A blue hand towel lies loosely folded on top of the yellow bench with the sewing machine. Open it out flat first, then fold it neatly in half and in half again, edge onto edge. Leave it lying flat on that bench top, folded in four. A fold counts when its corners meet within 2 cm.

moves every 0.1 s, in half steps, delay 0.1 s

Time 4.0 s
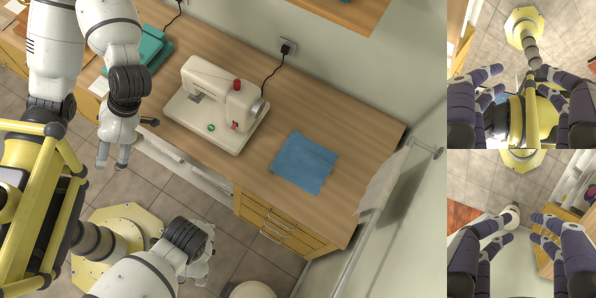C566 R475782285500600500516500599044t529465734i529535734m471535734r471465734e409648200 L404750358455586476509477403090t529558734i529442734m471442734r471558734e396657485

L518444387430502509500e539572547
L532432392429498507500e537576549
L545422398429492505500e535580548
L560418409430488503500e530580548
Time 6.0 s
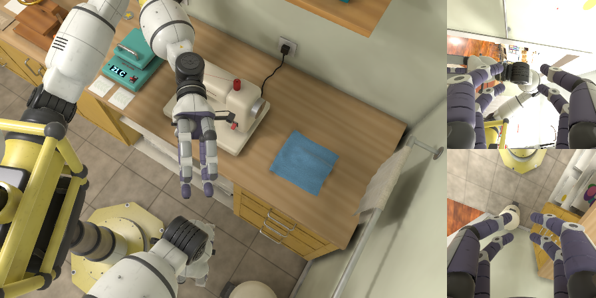C566 R475782285500600500516500599044t529465734i529535734m471535734r471465734e409649200 L483700321513495401513401507090t529558734i529442734m471442734r471558734e414707507

hold
hold
hold
hold
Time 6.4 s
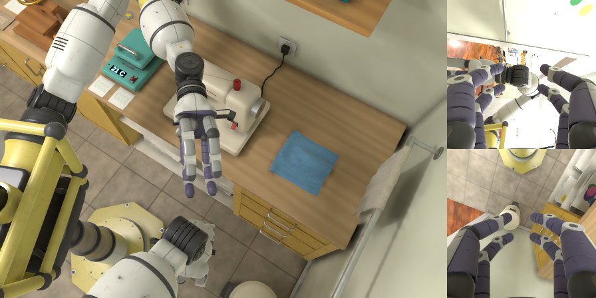C566 R475782285500600500516500599044t529465734i529535734m471535734r471465734e409649200 L484700321514495401513401507090t529558734i529442734m471442734r471558734e414707507

L501498513500496500500
L499494529499494503500
L497490557499488507500e443520534
L499488576498484512500e424534546
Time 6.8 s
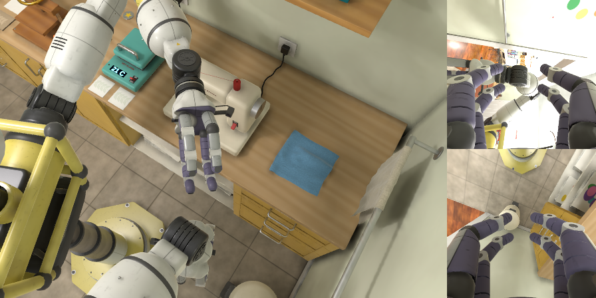C566 R475782285500600500516500599044t529465734i529535734m471535734r471465734e409649200 L484699327519494402515402509090t529558734i529442734m471442734r471558734e407710511

L496490571498486512500e430534540
L498492553499488509500e446524526
L502494542500490506500e454518521
L500492543500490504500e457518517
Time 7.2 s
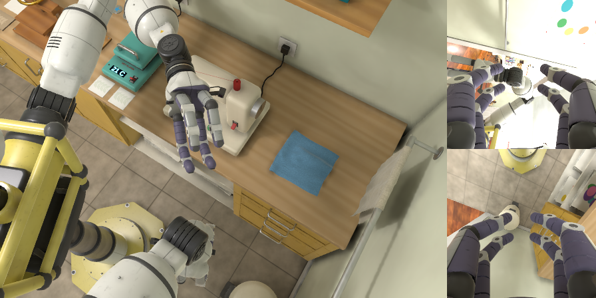C566 R475782285500600500516500599044t529465734i529535734m471535734r471465734e409649200 L484697340529495405521403512090t529558734i529442734m471442734r471558734e394717518

L498494542500492504500e459520517
L499494535500492506500e467520514
L501496528500494506500e472514511
L500496526500494504500e475512508
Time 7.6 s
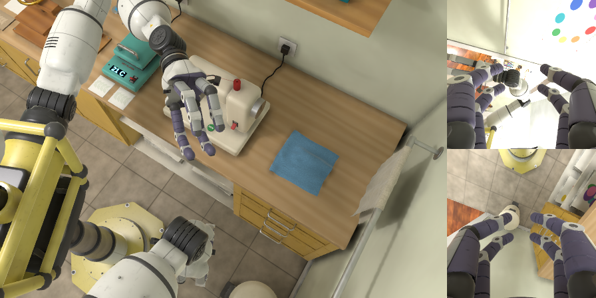C566 R475782285500600500516500599044t529465734i529535734m471535734r471465734e409649200 L484696349535495406524404514090t529558734i529442734m471442734r471558734e387721521

L499496529499494503500e475518508
L501496528500494504500e478522509
L501494528502494504500e480528510
L501494528502494504500e486536508
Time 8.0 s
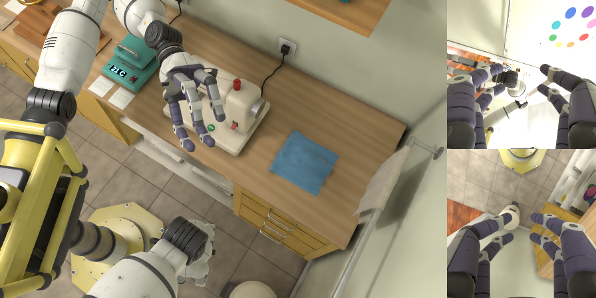C566 R475782285500600500516500599044t529465734i529535734m471535734r471465734e409648200 L484695355539496408526405515090t529558734i529442734m471442734r471558734e382727523

L499494529500494504500e492554507
L499496530500494504500
L498496533500492504500
L499494535498492505500
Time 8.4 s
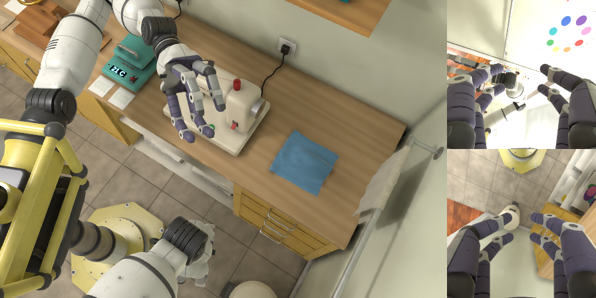C566 R475782285500600500516500599044t529465734i529535734m471535734r471465734e409649200 L484694361543497410528406517090t529558734i529442734m471442734r471558734e383743524

L499494535498492505500
L501496534498492505500
L497504534496496502500
L492520533488502498500e495614483
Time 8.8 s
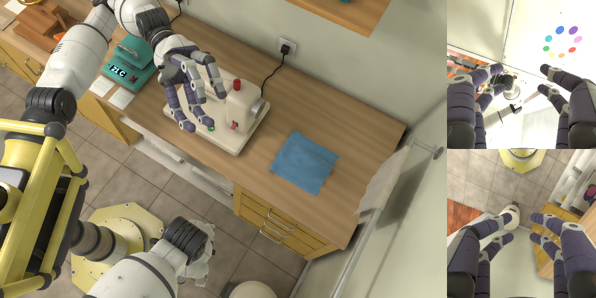C566 R475782285500600500516500599044t529465734i529535734m471535734r471465734e409649200 L484693369548496412530407520090t529558734i529442734m471442734r471558734e384760523

L488534535483508494500e485638474
L486542529479514491500e483650464
L486544519478518488500e494654448
L500500500500500500500
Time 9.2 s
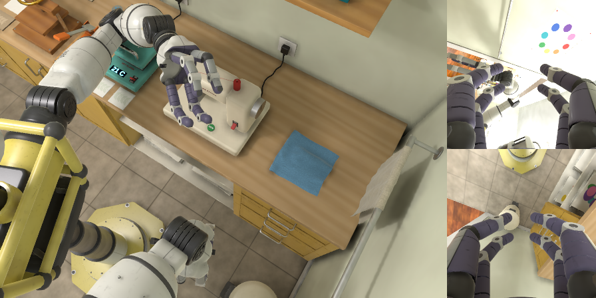C566 R474782285500600500516500599044t529465734i529535734m471535734r471465734e409648200 L482698374543486411528408528090t529558734i529442734m471442734r471558734e382781518

hold
R501502502
hold
hold
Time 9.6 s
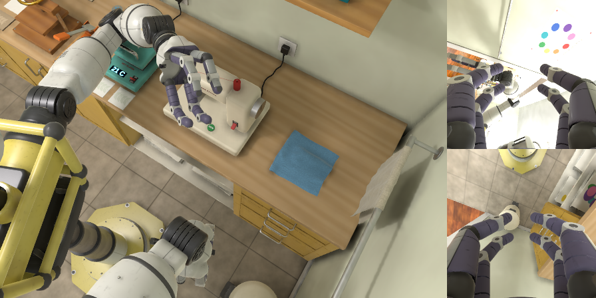C566 R474782285500600500516500599044t529465734i529535734m471535734r471465734e410649200 L482698374544487411528408527090t529558734i529442734m471442734r471558734e382781518

hold
R502500499 Le495492504
Le489484509
Le487480510
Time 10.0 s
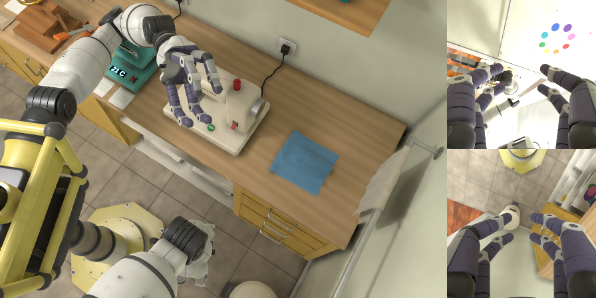C566 R475782285500600500516500599044t529465734i529535734m471535734r471465734e409649200 L482699374543487411528408527090t529558734i529442734m471442734r471558734e381779519

L499498498
R500500500
L502502499
hold
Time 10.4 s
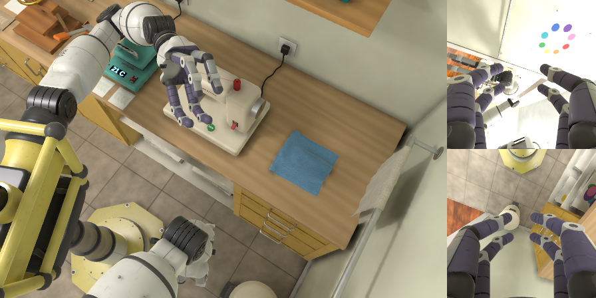C566 R475782285500600500516500599044t529465734i529535734m471535734r471465734e409649200 L482698374544487411528408527090t529558734i529442734m471442734r471558734e380777520

R498500501
R500496500 L500494500
R500482500e499482498 L500482500e509494494
R500464500e499466498 L500466500e511486491
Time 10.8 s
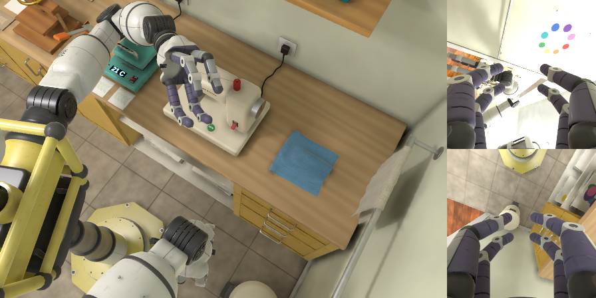C566 R474781285500600500516500599044t529465734i529535734m471535734r471465734e409648200 L482697374544487411528408527090t529558734i529442734m471442734r471558734e381777520

R501450502e497454499 L500450500e514472492
R500448500e497456499 L500446500e513462495
R500452500e497456499 L500452500e511464495
R500460500e499458498 L499460498e507470495
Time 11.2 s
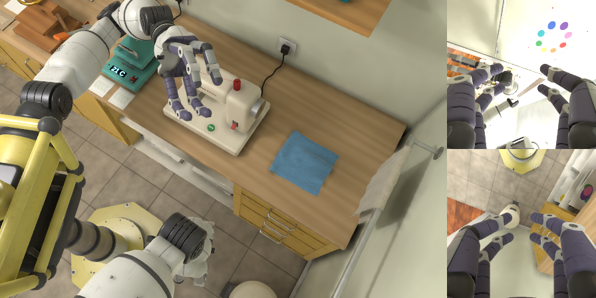C566 R475770285500600500516500599044t529465734i529535734m471535734r471465734e408638200 L482686374544487411528408527090t529558734i529442734m471442734r471558734e384769518

R498464501e502460499 L500462500e506476493
R500464500e502460499 L500462500e507478491
R500472500e504462500 L500472500e506488489
R500486500e504478500 Le504500490
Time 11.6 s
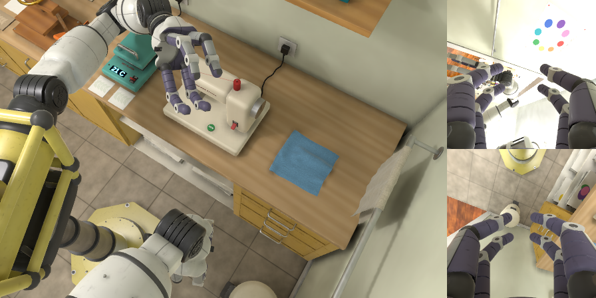C566 R475763285500600500516500599044t529465734i529535734m471535734r471465734e409630200 L482679374544487411528408527090t529558734i529442734m471442734r471558734e385765517

R500498500 L500498500
hold
hold
hold
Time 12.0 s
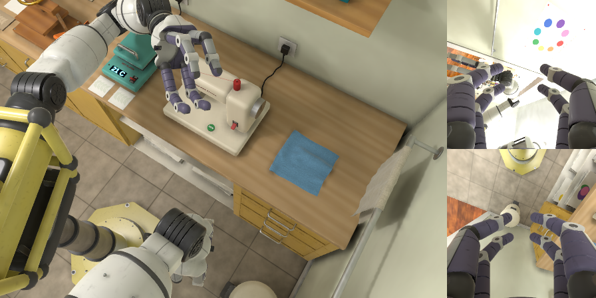C566 R474762285500600500516500599044t529465734i529535734m471535734r471465734e409629200 L482678374544487411528408527090t529558734i529442734m471442734r471558734e385765516

L501494493497500499500
L505486481494500496500
L506474461489502489500
L507466448484502487500
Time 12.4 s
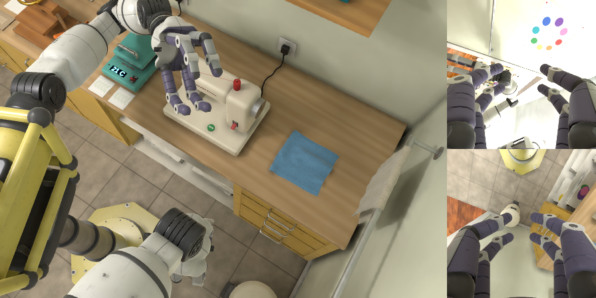C566 R475762285500600500516500599044t529465734i529535734m471535734r471465734e409629200 L483675370542482411525408531090t529558734i529442734m471442734r471558734e388763516

L509464447484502487500e537470500
L507468454484502487500e539476495
L506468457485504489500e547488487
L508472456485502489500e553502481
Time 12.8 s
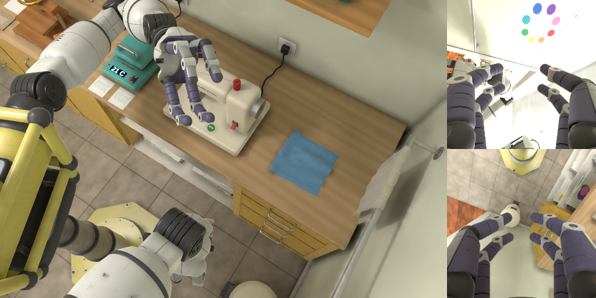C566 R474762285500600500516500599044t529465734i529535734m471535734r471465734e409629200 L484667359539468413518410541090t529558734i529442734m471442734r471558734e397757515

L507470454487502488500e563510470
L504470453487504490500e565510469
L504470453495506493500e564494472
L501476450504506498500e568496466
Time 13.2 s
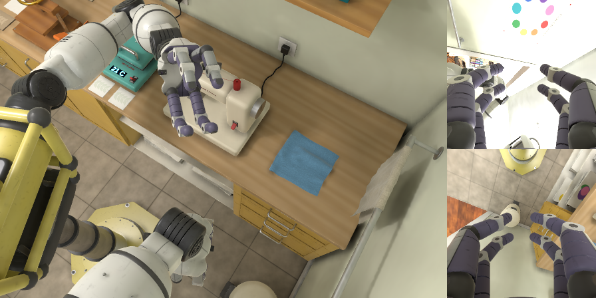C566 R475762285500600499516501599044t529465734i529535734m471535734r471465734e409629200 L485661349534459415513413547090t529558734i529442734m471442734r471558734e410758509

L500474448509506501500e578506453
L501472439512510502500e597518430
L504468429516512502500e613518413
L502468426519512503500e610494414
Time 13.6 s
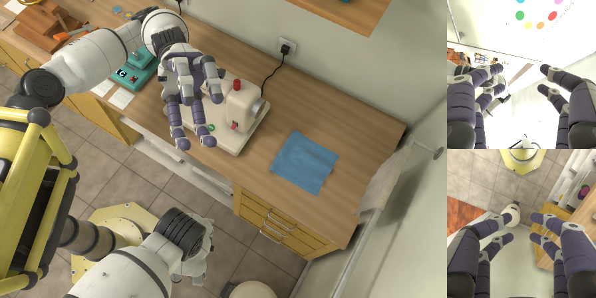C566 R475762285500600499516501599044t529465734i529535734m471535734r471465734e409629200 L485655336528467410516409539090t529558734i529442734m471442734r471558734e430761495

L500470431517510504500e589468433
L497474451512508502500
L499486470507504501500
L502494488504502500500
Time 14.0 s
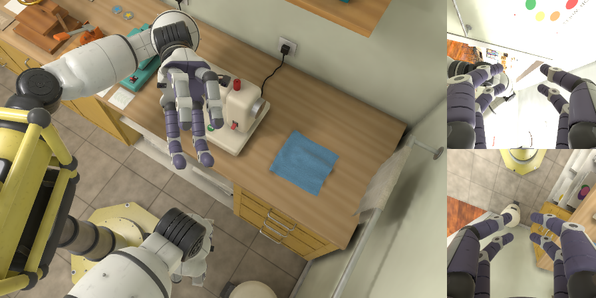C566 R475762285500600500516500599044t529465734i529535734m471535734r471465734e409629200 L485651325523476406520406529090t529558734i529442734m471442734r471558734e444755484

L500498496
L500500500
hold
hold
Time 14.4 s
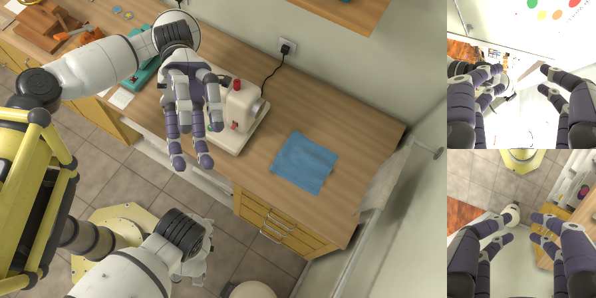C566 R475762285500600500516500599044t529465734i529535734m471535734r471465734e409629200 L485651324522477405520406527090t529558734i529442734m471442734r471558734e445754484

hold
Le494488511
Le482464529
Le474448541
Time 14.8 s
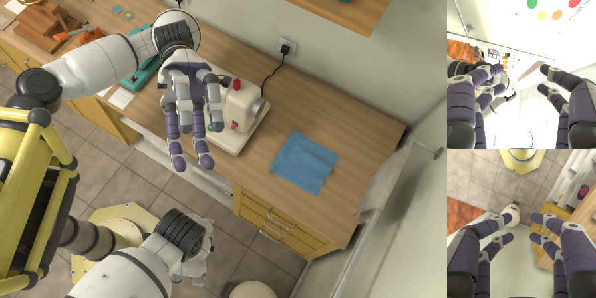C566 R475762285500600500516500599044t529465734i529535734m471535734r471465734e409629200 L485651324522477405520406528090t529558734i529442734m471442734r471558734e443751486

Le474448541
Le476452536
Le475450534
Le474448532
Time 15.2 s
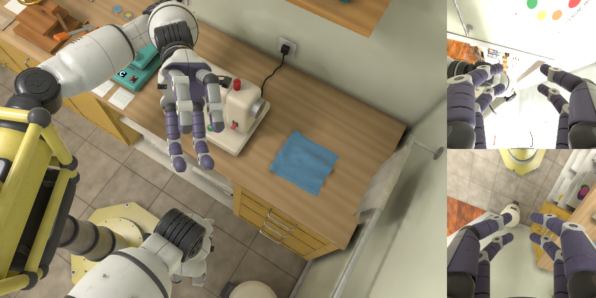C566 R475762285500600500516500599044t529465734i529535734m471535734r471465734e409629200 L485651324522477405520406528090t529558734i529442734m471442734r471558734e438741494

Le476450527
Le479456524
Le480460521
Le482462518
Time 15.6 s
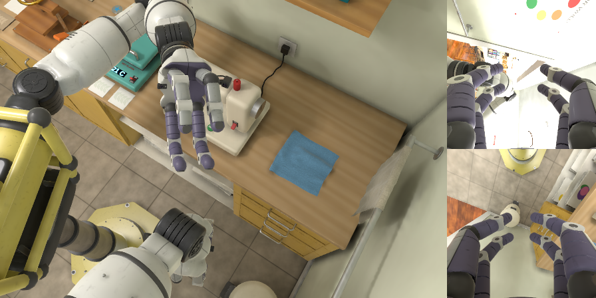C566 R475762285500600500516500599044t529465734i529535734m471535734r471465734e409629200 L485651324522477405520406528090t529558734i529442734m471442734r471558734e433732499

hold
hold
hold
hold
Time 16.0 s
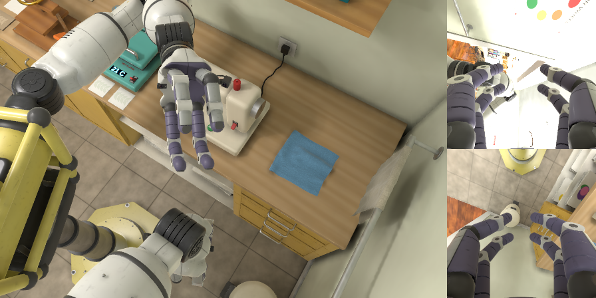C566 R475762285500600500516500599044t529465734i529535734m471535734r471465734e409629200 L485651324522477405520406528090t529558734i529442734m471442734r471558734e432729500

hold
L502498499
L507492491502502499500
L513480479503506497500
L525462462505512491500e571506436
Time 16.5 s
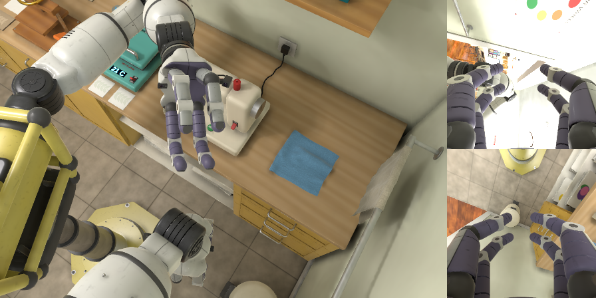C566 R474762285500600500516500599044t529465734i529535734m471535734r471465734e409629200 L486649323521478405520406527090t529558734i529442734m471442734r471558734e436730497

L536444444507518486500e592492413
L544432432508522484500e601472394
L547432429510524483500e594450390
Re498502496 L551448434517522482500e581444391
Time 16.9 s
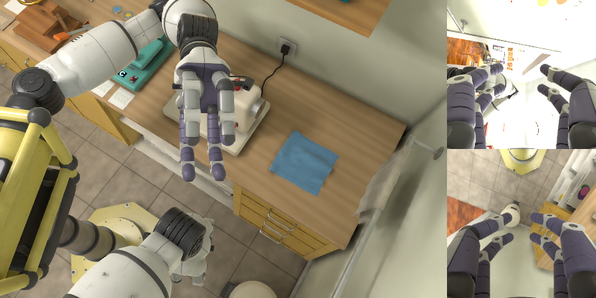C566 R475762285500600499516501599044t529465734i529535734m471535734r471465734e409630200 L493638311504483402513402518090t529558734i529442734m471442734r471558734e457725475

Re498496496 L555468445521518483500e569442394
L558504463526514485500e548444416
L558536483531508485500e526450446
L555564501533502486500e509456475
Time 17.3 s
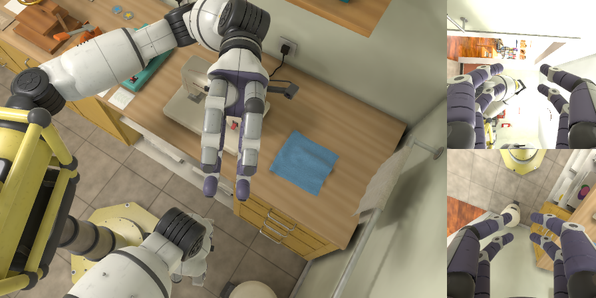C566 R475762285500600499516501599044t529465734i529535734m471535734r471465734e409629200 L503635301487501401502400499090t529558734i529442734m471442734r471558734e468714456

L551580514536498487500
L547590520537496489500
L544594523537496489500
L545598525539496489500
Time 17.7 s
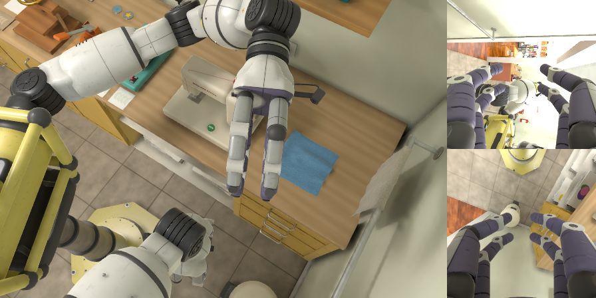C566 R474762285500600500516500599044t529465734i529535734m471535734r471465734e409629200 L515656304488529405492404472090t529558734i529442734m471442734r471558734e468708454

L547598524539498489500
L543594521539498489500
L542594519540498488500
L543596521540498488500
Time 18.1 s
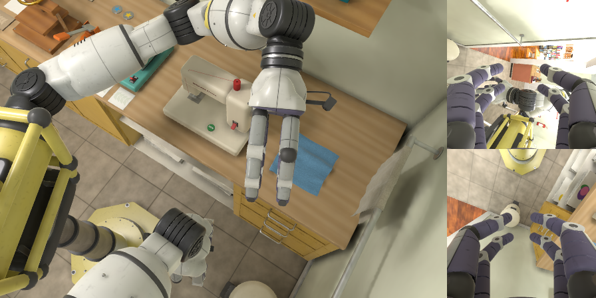C566 R475762285500600500516500599044t529465734i529535734m471535734r471465734e409629200 L524677310491553416484416448090t529558734i529442734m471442734r471558734e469703451

L542596519539498489500e501466482
L544596519539498489500
L542596519540498486500
L542598519540498486500
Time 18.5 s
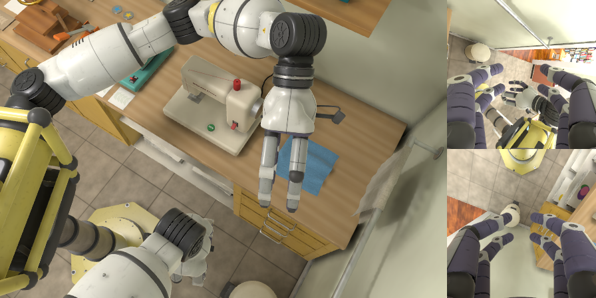C566 R475762285500600500516500599044t529465734i529535734m471535734r471465734e409629200 L533696314495571430479431431090t529558734i529442734m471442734r471558734e470698447

L542598518540498486500
L544600519540498488500e504468468
L544598517539498489500e504470468
L542596518538498487500
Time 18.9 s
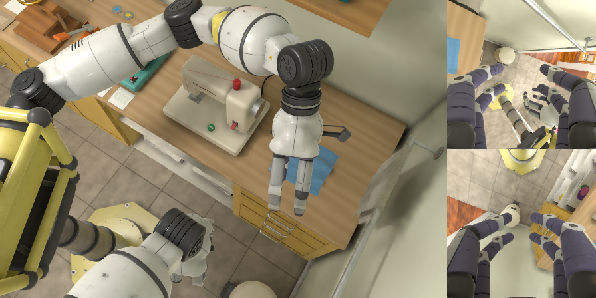C566 R475762285500600500516500599044t529465734i529535734m471535734r471465734e409629200 L543720320503589454473457414090t529558734i529442734m471442734r471558734e471693440

L542600518538498487500
L544600517537498485500
L544600517537498485500
L541600516538498487500
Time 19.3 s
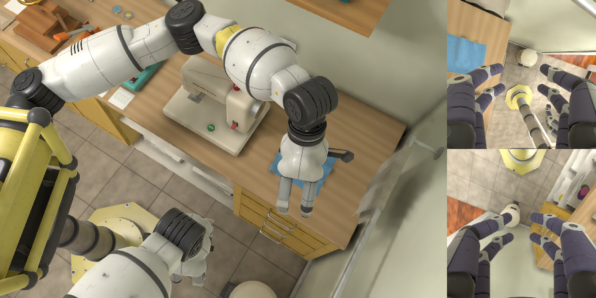C566 R475762285500600500516500599044t529465734i529535734m471535734r471465734e409629200 L552739325510597476471480406090t529558734i529442734m471442734r471558734e474693432

L541600516538500487500
L540598514535500486500
L536588513531500487500
L526564511524500490500
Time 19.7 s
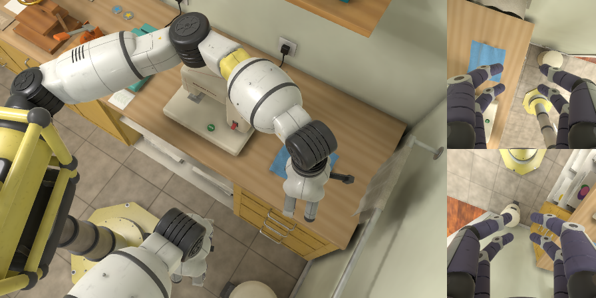C566 R475762285500600500516500599044t529465734i529535734m471535734r471465734e409629200 L560759329517598501470506405090t529558734i529442734m471442734r471558734e477696421

L517542504516500491500
L506518500
hold
hold
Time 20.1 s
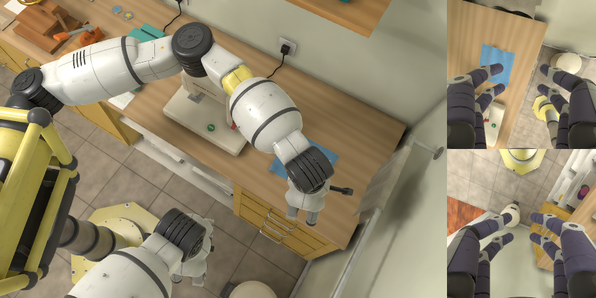C566 R475762285500600500516500599044t529465734i529535734m471535734r471465734e409629200 L564767331521597511471517406090t529558734i529442734m471442734r471558734e477697418

hold
Le498492501
Le494468496
Le488446492
